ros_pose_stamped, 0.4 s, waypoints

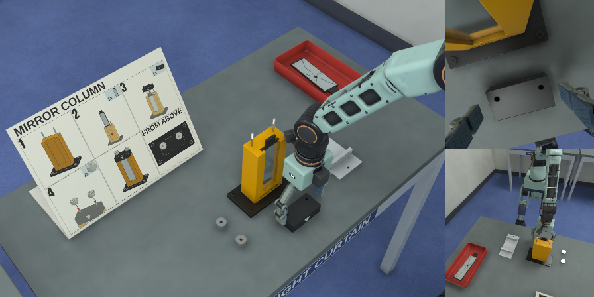R 515 140 49, 1 0 -100, -5 -100 0, 114. Base. Camera 85 799 1128, 48 -45 -75, -69 -73 0
pose: {position: {x: 0.5153, y: 0.1399, z: 0.0486}, orientation: {x: 1.000, y: -0.027, z: 0.003, w: 0.002}}
gripper: {position: 0.1144}
base: {forward: 0.0000, left: 0.0000, turn_left: 0.000}

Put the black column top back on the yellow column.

pose: {position: {x: 0.5152, y: 0.1396, z: 0.0247}, orientation: {x: 1.000, y: -0.028, z: 0.008, w: 0.000}}
base: {forward: 0.0005, left: -0.0003, turn_left: 0.000}
